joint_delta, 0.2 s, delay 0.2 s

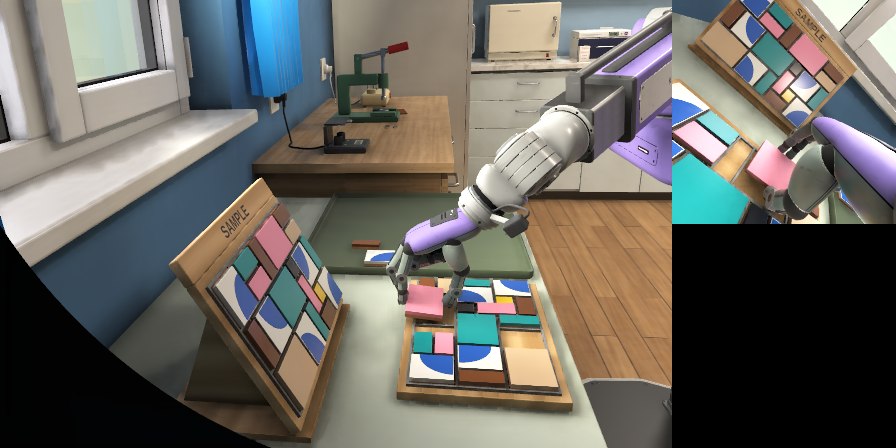R joints -48 78 79 -41 -58 68, 545 404 820, 9 -5 -99, 99 -7 9, 46, tips 15 16 122, 23 77 123, 6 77 122, -8 28 64, -17 31 56. Torso joints 630. Base. Camera 591 1180 1205, 9 -94 -33, -100 -8 -4

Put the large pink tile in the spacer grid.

R500495503498503500485t499512498i500495499m500492498r500500499l500500501 B500500500
